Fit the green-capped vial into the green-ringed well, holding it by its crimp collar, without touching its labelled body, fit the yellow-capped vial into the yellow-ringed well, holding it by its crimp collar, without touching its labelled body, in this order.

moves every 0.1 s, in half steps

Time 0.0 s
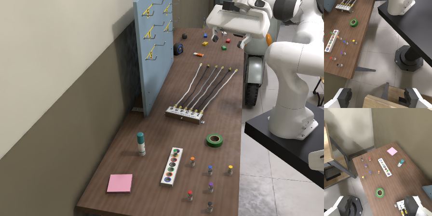C534 R549597474452567444424500565080e652602583 L600638376486578561598519497080e715549357

R500500500500500500460
R494508497500502498460
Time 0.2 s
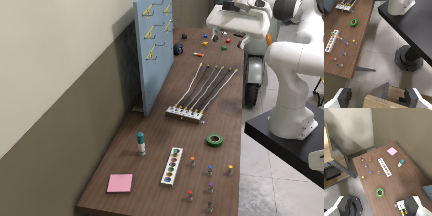C534 R549597474452567444424500565080e652602583 L600638376486578561598519497080e715549357

R486522495502504496460
R473546488505508494500
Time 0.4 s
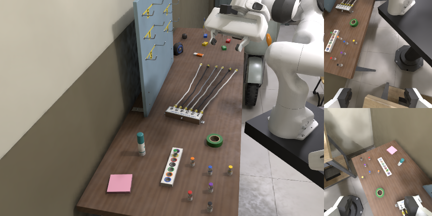C534 R547601473452569446426501567078e652600582 L600638376486578561598519497080e715549357

R459568482507514491500
R450584478507518489465
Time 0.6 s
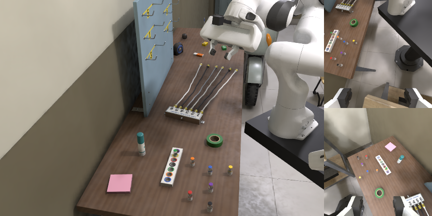C534 R542609471452573451430502571035e650592579 L600638376486578561598519497080e715549357

R448590475509518487500
R448592477509518487500
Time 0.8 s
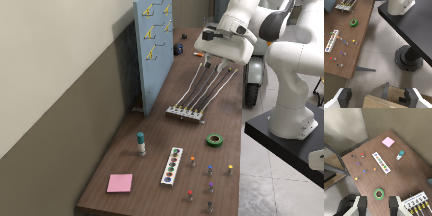C534 R536619468453577456435503576032e646581573 L600638376486578561598519497080e715549357

R446592477509520489500
R446590477509520489500
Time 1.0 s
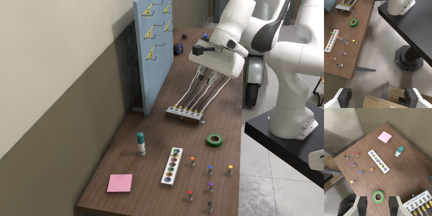C534 R530629466454581463441504581032e639569564 L600638376486578561598519497080e715549357

R446592475509518487500
R446592475509518487500
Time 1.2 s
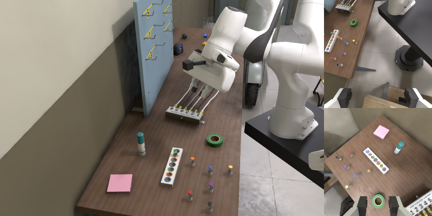C534 R524639463456584468447504585032e630560552 L600638376486578561598519497080e715549357

R446590475509518489500
R448590475509518489500
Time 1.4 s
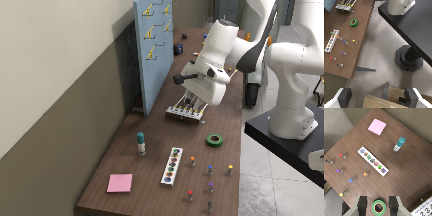C534 R518649461459587474453504588032e620554539 L600638376486578561598519498080e715549357

R450590476507518487500
R458572480507516491500
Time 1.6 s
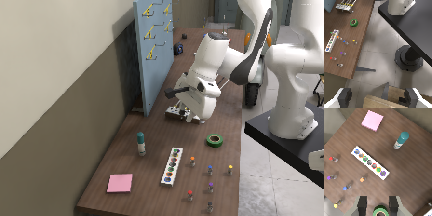C534 R513658458463590479459504591032e611551524 L600638376486578561598519497080e715549357

R473542488504510496500
R486522495502504500500
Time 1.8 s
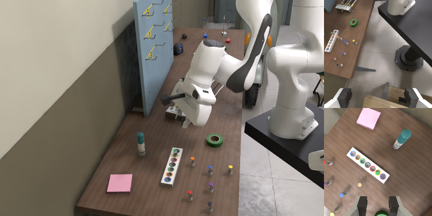C534 R511662457463591481462503592032e608551514 L600638376486578561598519497080e715549357

R488520495502504498500e502500432
R491520493502504498500
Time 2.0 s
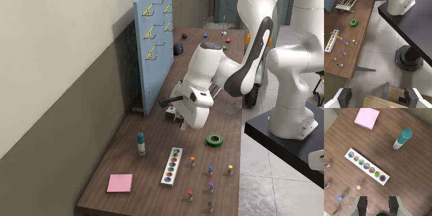C534 R510664457464592482463503593032e607551508 L600638376486578561598519497080e715549357

R493514493504504500500
R488512499 L500500502
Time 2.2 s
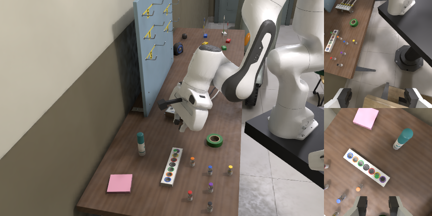C534 R509665457463592484464502593032e609551500 L600638376486578561598519497080e715549357

R490520495502504498500
R493524493502504496500
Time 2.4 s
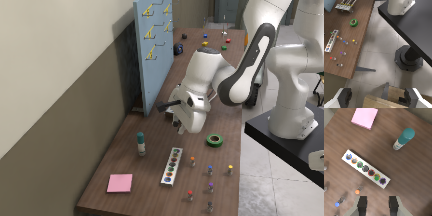C534 R508668456464592484465502594032e609552494 L600638376486578561598519497080e715549357

R492524495504504496500
R486532495504506496500
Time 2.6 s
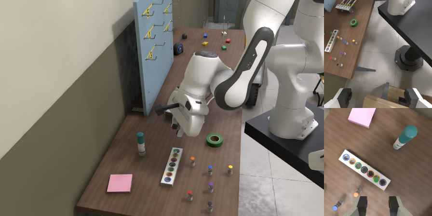C534 R507670456465593486467502594032e608554489 L600638376486578561598519497080e715549357

R485552491505510494500 L500500500
R487556493505510492500e466530449
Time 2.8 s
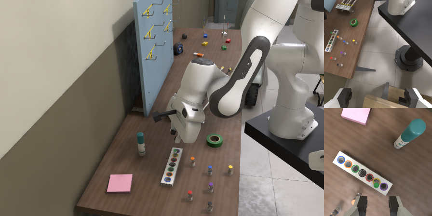C534 R505677455468594489471501596032e605557482 L600638376486578561598519497080e715549357

R494542497505508494500e474520474
R498520502e485510491
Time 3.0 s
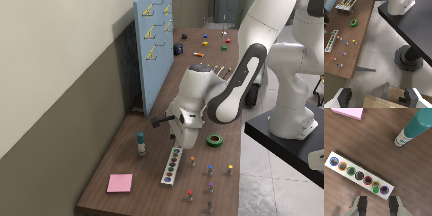C534 R505681455469595492473500596032e602559478 L600638376486578561598519497080e715549357

R500506500500500500500e496502498
hold
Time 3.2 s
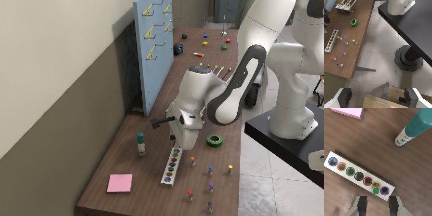C534 R505681455469595491473500596032e601560478 L600638376486578561598519497080e715549357

R500498500
hold
R500508498
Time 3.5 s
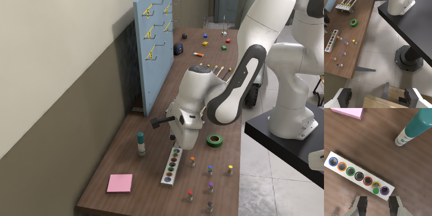C534 R505681455469595491473500596032e602559478 L600638376486578561598519497080e715549357

R502522496e482508498
R503534494e474512500
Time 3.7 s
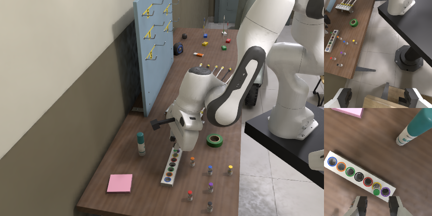C534 R505683454469595491473500596032e600560478 L600638376486578561598519497080e715549357

R502536496e470514499
R502530498e474512500
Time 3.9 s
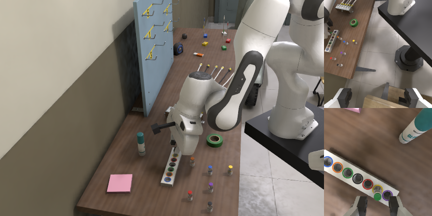C534 R505687454469595492473500596032e597562477 L600638376486578561598519497080e715549357

R500520500e482508502
R500510500e488504505
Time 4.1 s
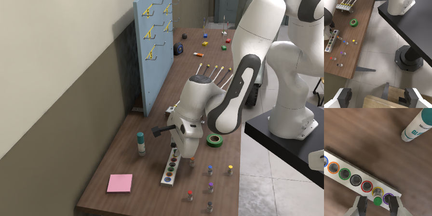C534 R505689454469595492473500596032e594563477 L600638376486578561598519497080e715549357

hold
hold
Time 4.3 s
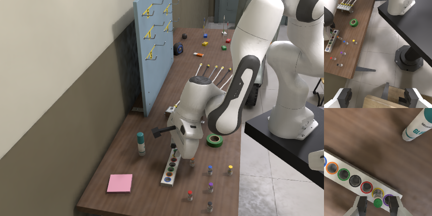C534 R505690454469595491473500596032e594563478 L600638376486578561598519497080e715549357

R500500500500500500468
R500500500
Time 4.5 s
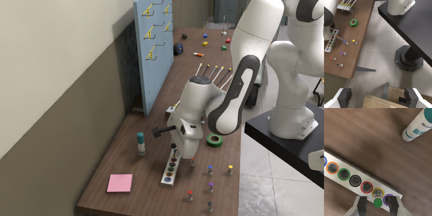C534 R505690454469595491473500596032e594563478 L600638376486578561598519497080e715549357

hold
hold
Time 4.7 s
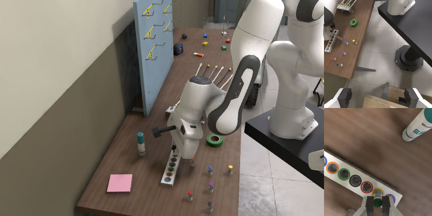C534 R505690454469595491473500596012e594563478 L600638376486578561598519497080e715549357

hold
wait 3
R500490500
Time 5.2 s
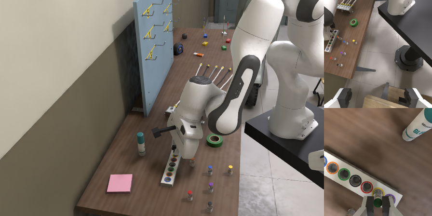C534 R505690454469595491473500596011e594563478 L600638376486578561598519497080e715549357

R500476498
R495460484500496500500
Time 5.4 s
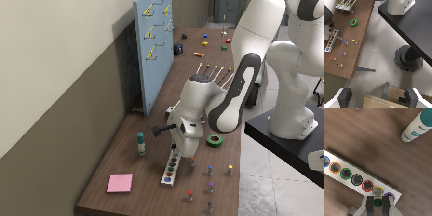C534 R505688453469595491473500596012e596562478 L600638376486578561598519497080e715549357

R491454467500494500500
R485468442500492500500
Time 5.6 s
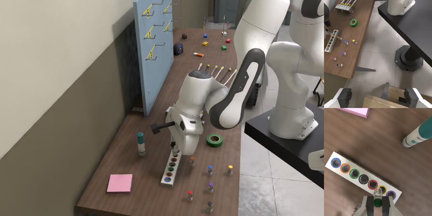C534 R504683450469595491471500596012e598560479 L600638376486578561598519497080e715549357

R482488426500490500500
R486514434500490500500
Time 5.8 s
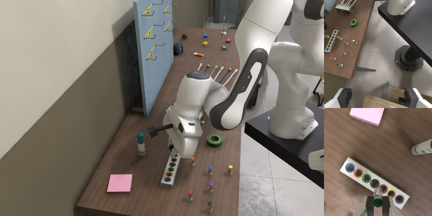C534 R502681442470595490467500595011e598562476 L600638376486578561598519497080e715549357

R490526457500492500500
R494528481
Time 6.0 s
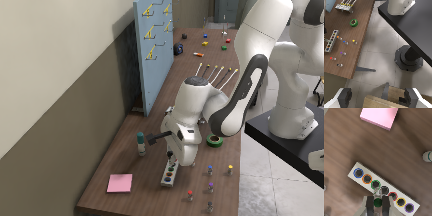C534 R501684437470595489465500594011e596564473 L600638376486578561598519497080e715549357

R497522494
R500512500498500502500
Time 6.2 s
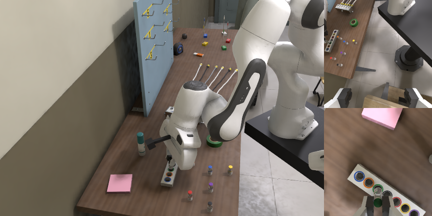C534 R501686436470595489464500593011e595566472 L600638376486578561598519497080e715549357

hold
hold
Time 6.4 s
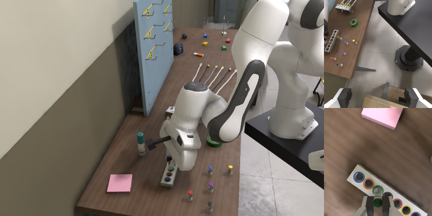C534 R501687436470595488464500593012e594566472 L600638376486578561598519497080e715549357

hold
hold
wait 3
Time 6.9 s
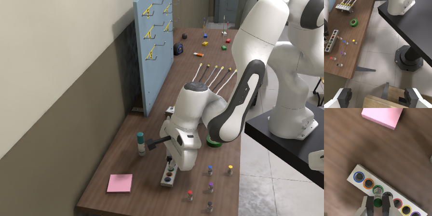C534 R501687436470595488464500593012e594566472 L600638376486578561598519497080e715549357

R500504502
R500508502
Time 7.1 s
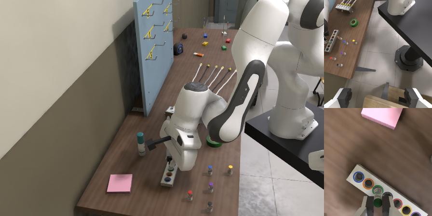C534 R501687436470595488464500593012e594566472 L600638376486578561598519497080e715549357

R500510500
R500508500
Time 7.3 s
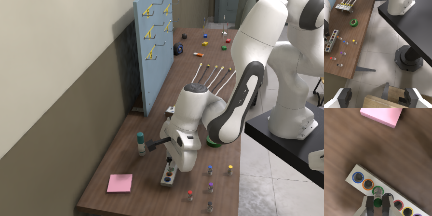C534 R501688436470595488464500593012e593566472 L600638376486578561598519497080e715549357

R500510500
R500510500
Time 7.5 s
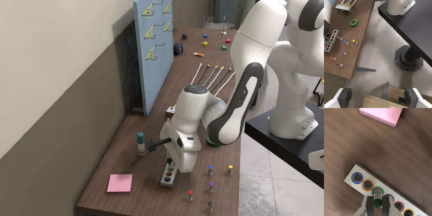C534 R501690436470595488464500593012e593567471 L600638376486578561598519497080e715549357

R500508498
R500502500
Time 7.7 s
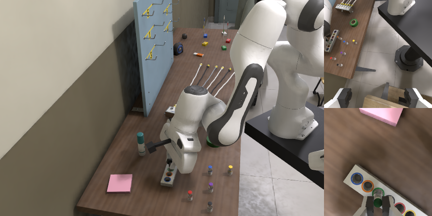C534 R501690436470595488464500593012e592567471 L600638376486578561598519497080e715549357

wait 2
R500502500500500500520
hold
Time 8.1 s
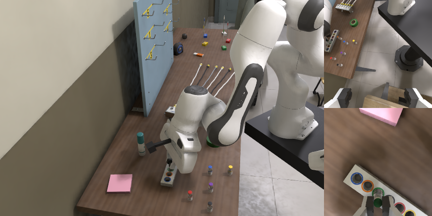C534 R501690436470595488464500593012e592567471 L600638376486578561598519497080e715549357

hold
hold
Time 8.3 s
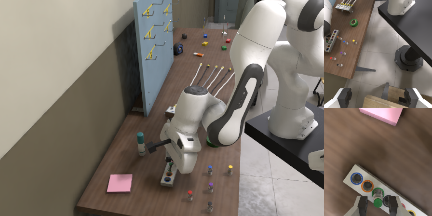C534 R501690436470595488464500593032e592567471 L600638376486578561598519497080e715549357

hold
hold
R500484500
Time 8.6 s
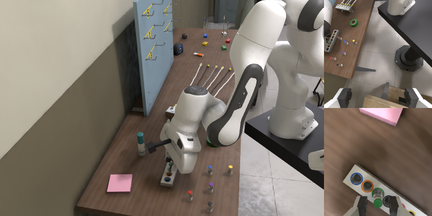C534 R501690436470595488464500593032e592567471 L600638376486578561598519497080e715549357

R506470499
R532458497
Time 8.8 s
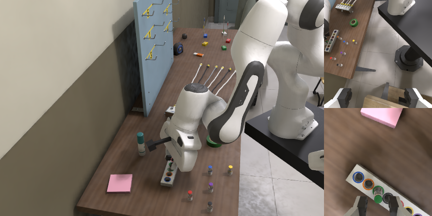C534 R501687436469594488464500593032e594566472 L600638376486578561598519497080e715549357

R565460496500502498500
R587472494
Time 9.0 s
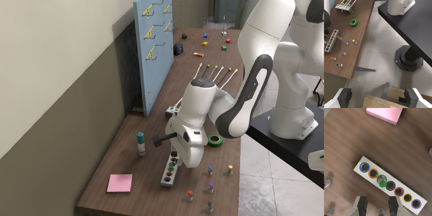C534 R508682436470595488465501594032e600561475 L600638376487578561598519497080e715549357

R597490492502502498500
R601500493502502498500
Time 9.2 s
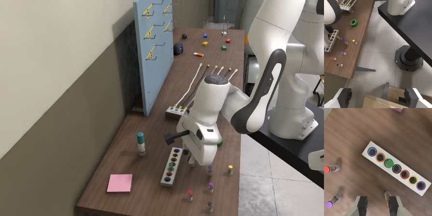C534 R519681435470595489465500594032e606558478 L600638376487578561598519497080e715549357

R601500491500502498500
R599502493500502498500
